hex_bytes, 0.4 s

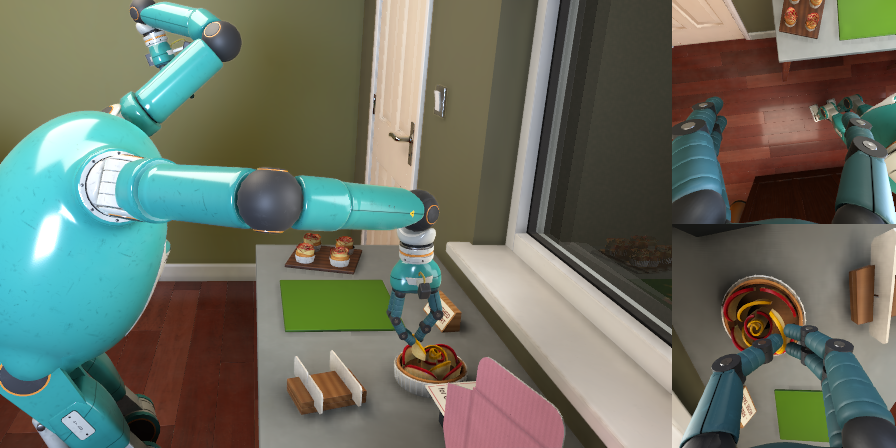R 168 536 1056, 6 100 1, -99 6 -13, 1, tips 0 -10 145, 12 8 147, -12 8 147. L -410 219 1753, 37 93 -1, -4 0 -100, 126, tips 0 75 145, 12 -74 147, -12 -74 147. Base. Camera 634, 1 30 95, 100 -5 0

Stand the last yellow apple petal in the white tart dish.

80A812928800800800FFF800800800800800800800800800800800800800800800000800800800800800800800800800800800800
